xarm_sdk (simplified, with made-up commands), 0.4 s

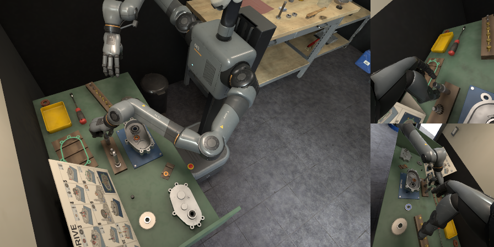R 467 -189 1107, 1 -1 -100, 57 82 0, 96, tips 17 -13 122, 29 106 123, 6 107 125, -18 107 121. L 636 10 939, 0 -1 -100, -82 57 0, 18, tips 17 -23 124, 26 -70 125, 6 -44 75, -13 -40 67. Base. Camera 678 600 1807, -37 -44 -82, -85 52 10
right.set_servo_cartesian([466.8, -189.1, 1106.6, -179.9, 0.5, 144.9])
right.set_gripper_position(850)
right.move_thumb(16.8, -12.7, 121.9)
right.move_index(29.1, 106.0, 123.5)
right.move_middle(5.6, 107.0, 124.6)
right.move_ring(-18.0, 106.8, 121.1)
left.set_servo_cartesian([635.9, 9.7, 938.8, -179.9, -0.3, -124.8])
left.set_gripper_position(157)
left.move_thumb(16.7, -22.6, 123.6)
left.move_index(25.6, -69.7, 124.7)
left.move_middle(5.6, -44.0, 75.1)
left.move_ring(-13.1, -40.3, 66.8)
base.move(0.0, 0.0, 0.0)

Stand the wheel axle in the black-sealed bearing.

right.set_servo_cartesian([466.7, -189.3, 1106.6, -180.0, 0.5, 145.0])
right.move_index(29.1, 105.9, 123.5)
left.set_servo_cartesian([636.1, 9.4, 930.6, -180.0, -0.3, -124.8])
left.set_gripper_position(155)
left.move_thumb(16.6, -22.8, 123.5)
left.move_index(25.5, -69.9, 124.7)
left.move_middle(5.6, -44.0, 74.5)
left.move_ring(-13.1, -40.4, 66.8)
